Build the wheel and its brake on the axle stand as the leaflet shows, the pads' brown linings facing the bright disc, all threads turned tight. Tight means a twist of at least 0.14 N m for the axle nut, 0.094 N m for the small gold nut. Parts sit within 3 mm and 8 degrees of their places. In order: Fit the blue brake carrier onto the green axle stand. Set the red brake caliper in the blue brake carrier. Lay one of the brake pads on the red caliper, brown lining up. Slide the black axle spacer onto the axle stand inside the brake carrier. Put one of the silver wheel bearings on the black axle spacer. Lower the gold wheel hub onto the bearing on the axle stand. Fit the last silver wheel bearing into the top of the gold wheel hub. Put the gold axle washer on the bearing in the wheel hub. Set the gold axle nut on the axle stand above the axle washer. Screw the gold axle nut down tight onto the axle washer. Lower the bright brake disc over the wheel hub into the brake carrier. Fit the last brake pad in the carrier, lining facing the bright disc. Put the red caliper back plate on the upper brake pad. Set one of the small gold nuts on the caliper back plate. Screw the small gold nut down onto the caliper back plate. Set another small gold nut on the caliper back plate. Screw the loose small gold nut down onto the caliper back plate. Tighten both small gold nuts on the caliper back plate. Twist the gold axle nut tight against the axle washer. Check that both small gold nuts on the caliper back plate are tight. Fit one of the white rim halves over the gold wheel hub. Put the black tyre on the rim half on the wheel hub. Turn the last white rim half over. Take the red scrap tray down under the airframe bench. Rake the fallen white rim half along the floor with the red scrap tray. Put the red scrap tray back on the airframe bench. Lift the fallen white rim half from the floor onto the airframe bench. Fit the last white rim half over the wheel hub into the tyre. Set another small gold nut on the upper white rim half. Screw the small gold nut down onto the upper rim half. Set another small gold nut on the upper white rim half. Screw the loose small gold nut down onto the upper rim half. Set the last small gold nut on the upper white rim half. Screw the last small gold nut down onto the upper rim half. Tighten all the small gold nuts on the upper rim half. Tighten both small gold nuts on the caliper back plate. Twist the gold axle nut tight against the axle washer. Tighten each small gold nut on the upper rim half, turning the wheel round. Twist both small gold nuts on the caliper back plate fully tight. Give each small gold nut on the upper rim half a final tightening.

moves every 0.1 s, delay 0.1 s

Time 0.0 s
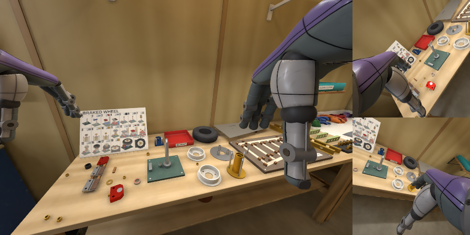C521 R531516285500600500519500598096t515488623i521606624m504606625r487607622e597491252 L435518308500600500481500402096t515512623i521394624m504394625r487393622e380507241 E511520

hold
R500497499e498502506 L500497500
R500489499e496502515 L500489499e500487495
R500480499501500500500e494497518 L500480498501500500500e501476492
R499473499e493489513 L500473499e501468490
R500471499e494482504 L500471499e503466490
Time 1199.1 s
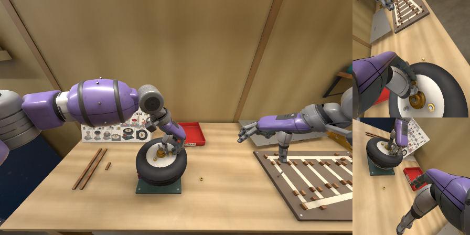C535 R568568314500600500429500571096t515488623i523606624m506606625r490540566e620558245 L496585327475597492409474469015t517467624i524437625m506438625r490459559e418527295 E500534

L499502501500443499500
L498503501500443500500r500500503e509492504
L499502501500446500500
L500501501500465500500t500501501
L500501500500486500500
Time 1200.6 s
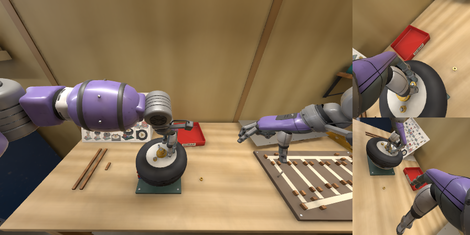C535 R568568314500600500429500571096t515488623i523606624m506606625r490540566e619558245 L496586327494597475479474406008t516467625i524445626m506443626r490460566e421522296 E500534

L501501499500547500500t501483494i498506497m499506497
L501501499500554500500m499507497r500500497
L501501500500555500500t500486495r500500497
L501501500500557500500r500500497e501509501
L500500499500556500500r500500497
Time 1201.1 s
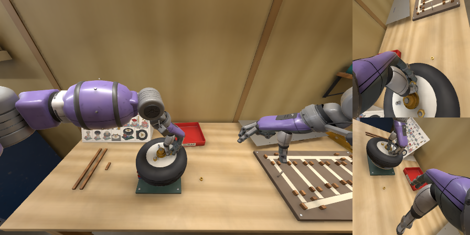C535 R568568314500600500429500571096t515488623i523606624m506606625r490540566e619558245 L496586327477597488415474454006t516464624i523444625m506443625r490460561e418525295 E500534

L500500499500555500500
L500501499499557500500t499486495r500499497
L499501500499556500500e520508509
L499501500500557500500
L499501500500556500500t495489496i499508497r500499499
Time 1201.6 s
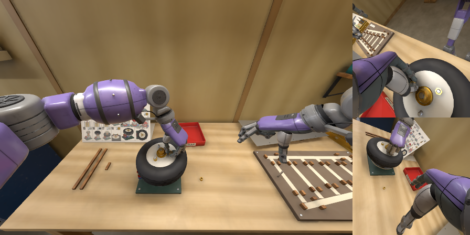C535 R568568314500600500429500571096t515488623i523606624m506606625r490540566e619558245 L496586327477597513415474546003t519461623i524444626m506443625r490459557e424530298 E500534

L499501500500557500500e526502508
L499501500500556500500
L500501501500552501500t494490496m500507496r500499499
L501501501500534501500
hold
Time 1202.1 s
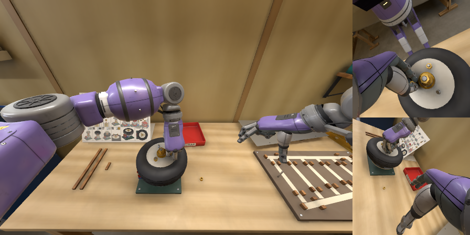C535 R568568314500600500429500571096t515488623i523606624m506606625r490540566e620558245 L496586327497597526489474596003t518462623i524446625m506443625r490457556e436531302 E500534

hold
L502501500500500500500t494491497i498505498m500508496
Lt495493498i499503499m500506498
L502501500500498500500t498497499i500501499m500502499
L502501501500496500500t500500499i500499500m500499500
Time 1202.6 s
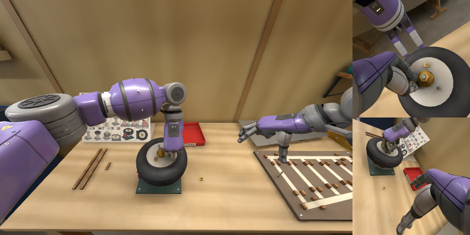C535 R568568314500600500429500571096t515488623i523606624m506606625r490540566e620558245 L496586327498597526494474596004t517463624i524446625m506442625r490457556e437531302 E500534

L502501501500493500500t500501500i500499500m500499500
L502500500500488500500t500502500i500499500m500498500e496497499
L502499500500471500500t499502500i500498500m500498500
L502498501500453500500t499502500i500498500m500497500
L502498502500445500500t499502500i499498500e476498493
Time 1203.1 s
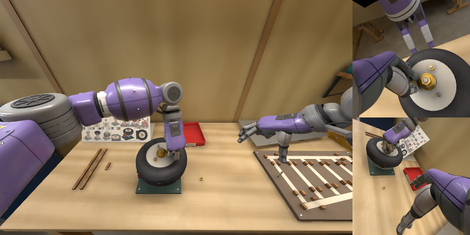C535 R568568314500600500429500571096t515488623i523606624m506606625r490540566e619558245 L496586327490597524465474590010t518465624i525442625m506439625r490457556e435531301 E500534

L501498502500443500500t500501500
L501498501500443499500t500499500i499499499
L501498501500444499500i500500499e475491490
L500499502500442499500t500499500r500500501
L500500502500443500500t499502501i500498501r500501505
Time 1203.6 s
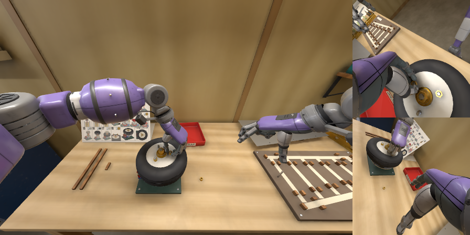C535 R568568314500600500429500571096t515488623i523606624m506606625r490540566e619558245 L496585327474597505405474517012t518466624i524440624m506438626r490457556e423529297 E500534

L500501501500443500500t498503501e489485494
L500501501500443499500i500498501r500501505
L499501501500442499500i500499500m501500500r500501505
L499502501500443499500t499501500r500501504
L499502501500442500500r500501503e510491504
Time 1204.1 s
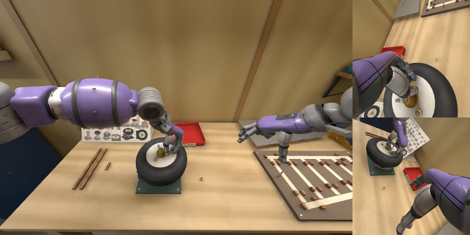C535 R568568314500600500429500571096t515488623i523606624m506606625r490540566e619558245 L496586327483597481436474428016t516468625i524438625m506438625r490459564e418522295 E500534

L499503501500447500500
L499501501500465500500
L499501500500486500500
L500501500i500498501
L500501500500500500500
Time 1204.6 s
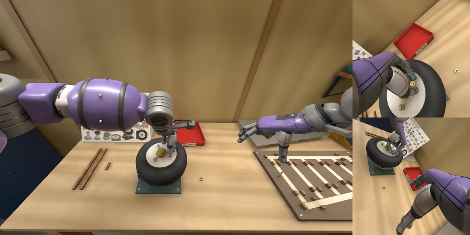C535 R568568314500600500429500571096t515488623i523606624m506606625r490540566e619558245 L496586327497597475489475404016t515469625i524439625m507438625r490460565e422520296 E500534

Li500497501
Lt500497500i500501501m500503500
L500501500499501500500t500495500i500504500m500505500
L500501500499503500500t500495500i500505500m500506500
L500501499500504500500t500495500i500506500m500506500
L500501499500505500500t500496499i500501500m500502499
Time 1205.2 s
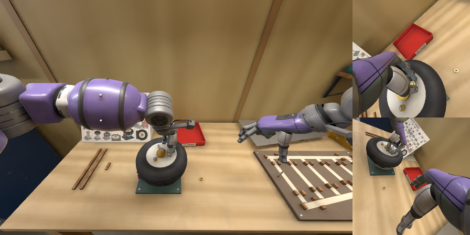C535 R568568314500600500429500571096t515488623i523606624m506606625r490540566e619558245 L496586327496597475487474404009t515466625i524442626m507442626r490460565e422520296 E500534

L500501499500509500500t500491496i499503498m499503497r500500499
L500502499499514500500t501486495i498506497m499506496r500500497
L501501499499530500500t501486495e491501496
L501501499500546500500r500500497
L501500499500554500500t500488496i499506498r500500497
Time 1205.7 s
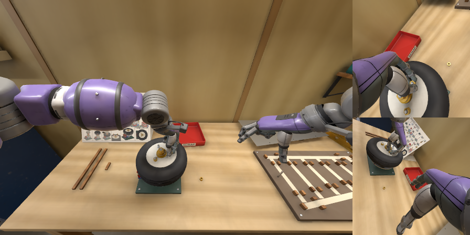C535 R568568314500600500429500571096t515488623i523606624m506606625r490540566e619558245 L496586327488597477456474414005t516463624i523443625m506443625r490460563e420521296 E500534

L501501499500556500500
L501501499500557500500t500488496r500500497e502510502
L501501499500556500500
L501500499500556500500r500499497
L500500498500556500500
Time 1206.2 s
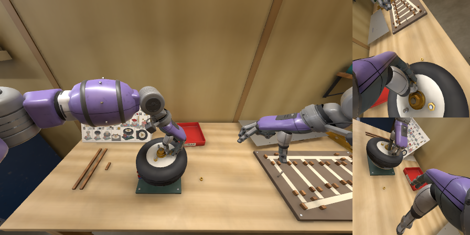C535 R568568314500600500429500571096t515488623i523606624m506606625r490540566e619558245 L496586327474597497404474490005t517463624i524443625m506443625r490460558e419526296 E500534

L500501498500557500500e520509509
L500501499500556500500m500506497r500499499
L499501499500557500500
L499501499500557500500t495491497i498508497m500507496r500499499e526502508
L499501499500556501500
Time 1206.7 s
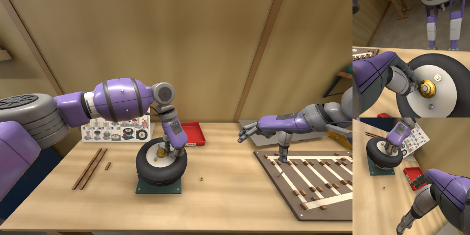C535 R568567314500600500429500571096t515488623i523606624m506606625r490540566e619558245 L496586327485597520440474575004t519461623i524442625m506443625r490458556e429531300 E500534

L499501499500554501500
L500501500500534501500
hold
hold
hold
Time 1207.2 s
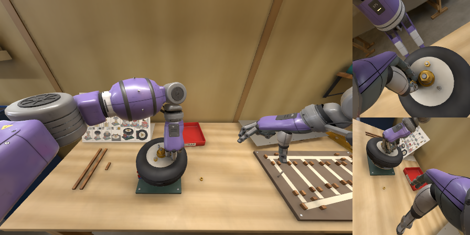C535 R568568314500600500429500571096t515488623i523606624m506606625r490540566e620558245 L496586327499597526494474596005t518462624i523443625m506443625r490457556e438531302 E500534

Lt498492497i499505498m500505498
L501500500501497500500t499497499i500502499m500502499
L501500500501493500500t500501500i500499500m500499500e496497499
L501500500500487500500t500501500i500499500m500498500
L501499501500471500500t500502500i499498500m500498500
L502498501500454500500t500502500i499497500m500497500e481499495
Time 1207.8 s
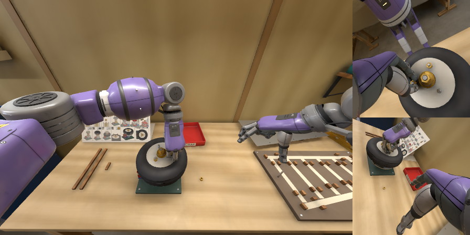C535 R568568314500600500429500571096t515488623i523606624m506606625r490540566e619558245 L496586327495597525480474595008t518464624i524441625m506441625r490457556e436530302 E500534

L502498501500445500500t500503500i499497500m500497500
L501498501500443500500t500502500i500498500e475494492
L500499501500444500500t499501500r500501502
L500498502500443500500t498501500m500499500r500501505
L500500502500443499500t498502500r500502508e479490491
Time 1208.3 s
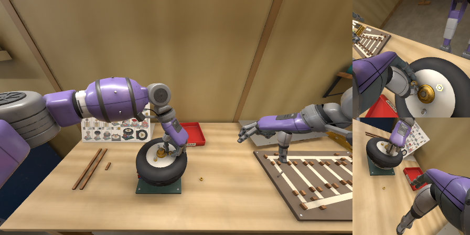C535 R568568314500600500429500571096t515488623i523606624m506606625r490540566e619558245 L496586327475596510411473536015t517467624i523437625m506438625r490458557e425529298 E500534

L500500502500442499500
L500500501500443499500r500501505
L500500501500444499500e493484495
L499502501500444499500
L499502501500442500500
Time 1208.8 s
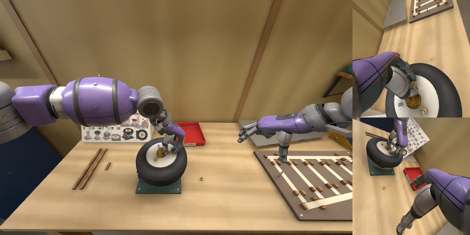C535 R568568314500600500429500571096t515488623i523606624m506606625r490540566e619558245 L496585327479597485422474442017t516469624i523437625m506437625r490460566e418522295 E500534

L499502501499443500500e511491504
L499502501500447499500
L499502501501466500500
L500502500500486500500i501499500
L500501500
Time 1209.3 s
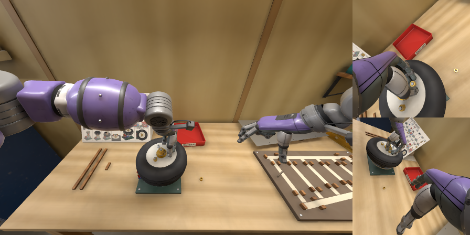C535 R568568314500600500429500571096t515488623i523606624m506606625r490540566e619558245 L496586327497597475488475404016t516469624i523439625m506437625r490460566e422519296 E500534

hold
Lt499499500i500500501m501502500
L500501500500502500500t499497501i500503501m501505500
L500501500500503500500m500505500
L500501499500504500500t500496500i500505500m500505500
L500501499499506500500t500494500i500505500m500501500
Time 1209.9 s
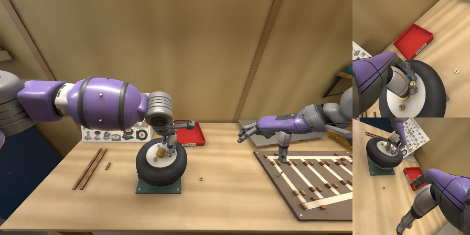C535 R568568314500600500429500571096t515488623i523606624m506606625r490540566e619558245 L496586327497597475488475404011t515467625i524442625m507441625r490460566e422519296 E500534

L501501499499509500500t500498500i500502500
L501501499500514500500t501493498i499502499m499504498
L501501499500530500500t501488496i499504498m499507497r500500497e493502497
L501501499500546500500t501484494i498507497m499508496
L501501499500555500500t501486495m500507497r500500497
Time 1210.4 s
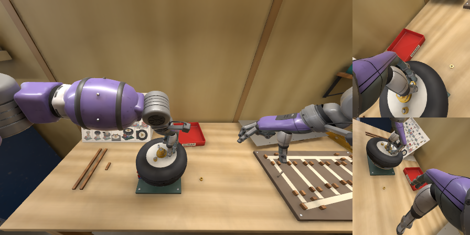C535 R568568314500600500429500571096t515488623i523606624m506606625r490540566e619558245 L497586327490597476464474410007t515464625i524443626m506443625r490460565e420519295 E500534

L501501499500557500500r500500497
L501501499500555500500t500487495e502509502
L500501499500555500500r500500497
L500501499500557500500
L500501499500557500500r500499497
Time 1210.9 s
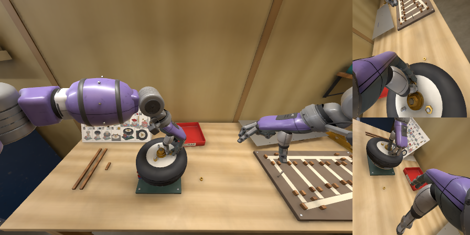C535 R568568314500600500429500571096t515488623i523606624m506606625r490540566e619558245 L496586327474597495405474480006t516464624i523444625m506443625r490460560e419524296 E500534

L500501499500557500500e522511510
L499501499500556500500t497488496r500499498
L499501500500555500500t495492497r500499499
L500501500499557501500t495497499i499504498m500504497r500498500e527503508
L500501500500557501500t496497499r500499501
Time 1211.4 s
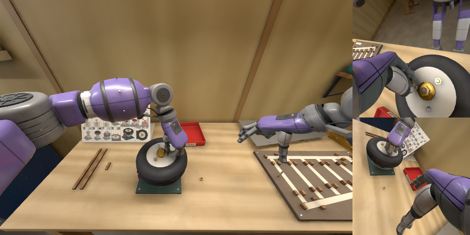C535 R568568314500600500429500571096t515488623i523606624m506606625r490540566e620558245 L496586327483597519433474569005t517462623i523443625m506443626r490459557e429530300 E500534

L499501500500553501500
L500501500500533500500t499494498m500504498r500501502e513498503
L500500500500513500500t500492498i499506499m500505498r500501501
Lt500491498i499505499
L501500500500500501500t500490497i499506498m500506497r500499499
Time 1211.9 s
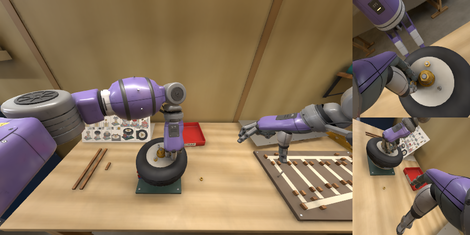C535 R568568314500600500429500571096t515488623i523606624m506606625r490540566e619558245 L496586327499597526494474596006t514463624i523443625m506443625r490458559e437529302 E500534

Lt500488496i499507497m500507496
hold
Lt500491497i499506498m500506497r500500499
L500500500500498500500t500497499i499502499m500502499
L500500500500497500500t500501500i499499500m500499500r500500501
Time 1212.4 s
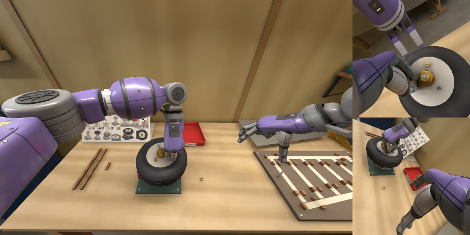C535 R568568314500600500429500571096t515488623i523606624m506606625r490540566e620558245 L496586327498597526494474596005t514463624i524444625m507443625r490457557e438529302 E500534

L500500501500494500500t500501500i499498500r500500501
L501500501500488500500t500502500i500498500m500498500
L501500501500471500500t500502500i500498500m500497500
L502499501500454500500t500504500i500497500m500496500e481499495
L502498501500445499500t500502500i500497500
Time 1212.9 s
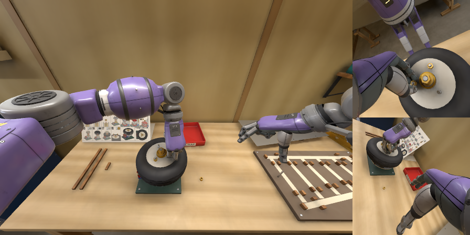C535 R568568314500600500429500571096t515488623i523606624m506606625r490540566e619558245 L496586327492596525473474593010t514466624i524440625m507441626r490457558e435530301 E500534

L501498501500443499500i500497500
L501499501500442499500t501501500i500499500m500499500r500502504e474493491
L501499502500442500500r500502506
L500499502500443500500
L500500501500443499500r500500504e483484491
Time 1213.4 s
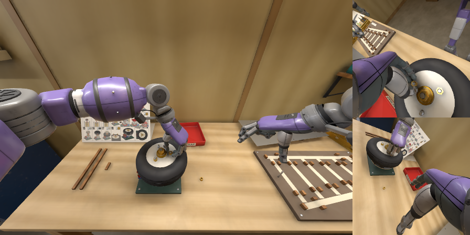C535 R568568314500600500429500571096t515488623i523606624m506606625r490540566e619558245 L497585327475596508407473526016t515468624i524437625m507437626r490459562e423527297 E500534

L500500501500443499500
L499500501500443499500r500500502
L499502501499442499500
L499502502500444499500
L499502501500443500500e512489504
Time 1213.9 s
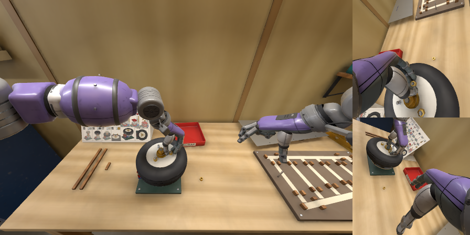C535 R568568314500600500429500571096t515488623i523606624m506606625r490540566e619558245 L496586327481597483429474435017t515468624i524437625m507437626r490459566e418520294 E500534

L499502501500447500500
L499502501500464500500
hold
Li500498501
hold
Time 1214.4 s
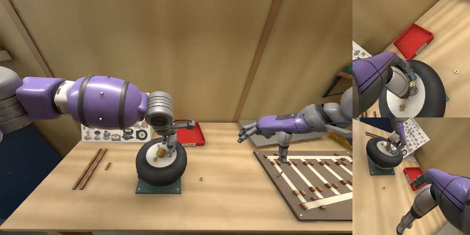C535 R568568314500600500429500571096t515488623i523606624m506606625r490540566e619558245 L496586327497597475489475404016t515468624i524439625m507438625r490459566e423517296 E500534

Lt500499501i500500501m500503500
L500501499499501500500t500496501i500504501m500505500
L500502499499503500500t500495500i500504500m500506500
L500502499499504500500t500494500i500506500m500503500
L500501499500505500500t500499500i500506500m500500499
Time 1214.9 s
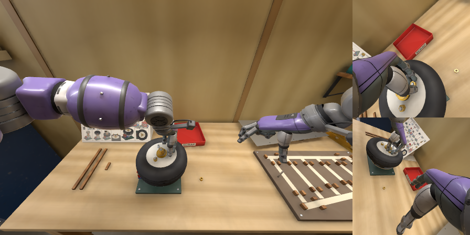C535 R568568314500600500429500571096t515488623i523606624m506606625r490540566e619558245 L496586327496597475487475404009t515466625i524443625m507441626r490459566e423517296 E500534

L500501499500509500500i500504500
L500501499499515500500t501493497i499502498m499505498r500500499
L501501499499530500500t501487496i499503498m499508498r500500497e493502497
L501501499499546500500t501484494i498506497m499509497
L501501499500554500500t500485495m500508497r500500497
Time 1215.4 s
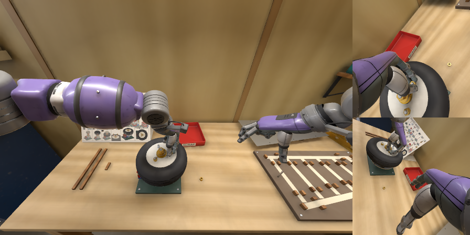C535 R568568314500600500429500571096t515488623i523606624m506606625r490540566e619558245 L497586327488597477455474414005t516464624i524445625m506442626r490459564e421518295 E500534

L501501499500555500500r500500497
L501501499500556500500r500500497e501511502
L500501499500556499500t499486495r500500497
L500501499500555499500
L500501499499556500500r500499497
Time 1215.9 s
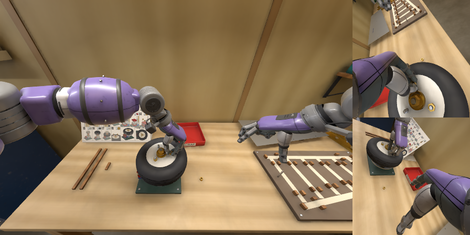C535 R568568314500600500429500571096t515488623i523606624m506606625r490540566e619558245 L496586327474597498404474490005t516463624i524445625m506442626r490459560e419523295 E500534

L500501499499557501500e521511509
L500501499500557500500
L499502499500556500500t497488496m499509496r500499499e523505508
L499502499500556500500
L499501500500556501500
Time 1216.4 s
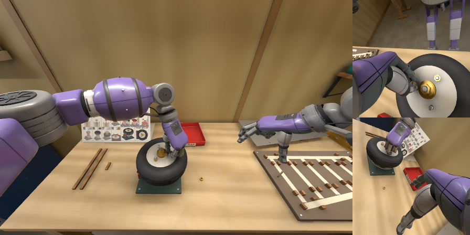C535 R568568314500600500429500571096t515488623i523606624m506606625r490540566e620558245 L496586327485597521440474576004t517462624i524445625m506442626r490458557e429529300 E500534

L500501500500553501500e524500506
L501501501499534501500
L501501501499514500500t496488496r499499499
hold
hold
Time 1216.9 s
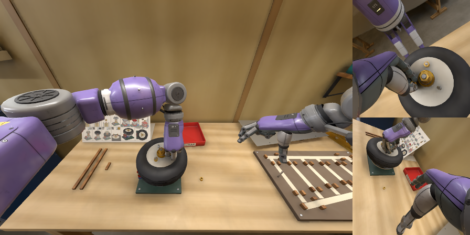C535 R568568314500600500429500571096t515488623i523606624m506606625r490540566e620558245 L496586327499597526494474596004t516462624i524445625m506442626r490457556e438529302 E500534

L502502500500498501500t498491497i499505498m500507496
L502501500500496501500t499497499i500502499m500502499
L502501500500493500500t500501500i500499500m500499500
L502501501500487500500t500501500i500499500m500499500
L502500501500470500500t500501500i499498500m500498500e490499498
